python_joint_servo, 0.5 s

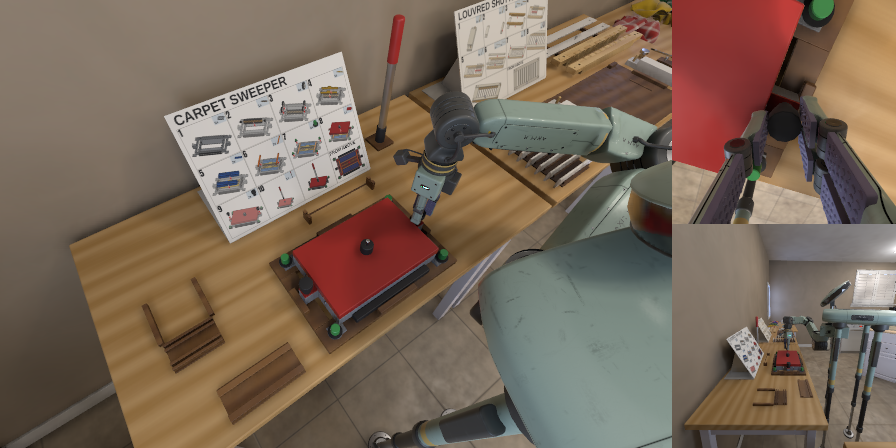R joints 68 112 -59 135 -53 94 33, 500 45 88, 0 0 -100, 66 -75 0, 26. Torso joints 578. Base. Camera 108 359 694, 55 -17 -82, -26 -96 2
arm.servo_j([1.182, 1.946, -1.036, 2.355, -0.931, 1.648, 0.582])
arm.gripper.move(0.026)
torso.move(0.578)
base.move(0.000, 0.000, 0.000)

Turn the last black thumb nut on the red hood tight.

arm.servo_j([1.190, 1.956, -1.039, 2.358, -0.928, 1.635, 1.759])
arm.gripper.move(0.019)
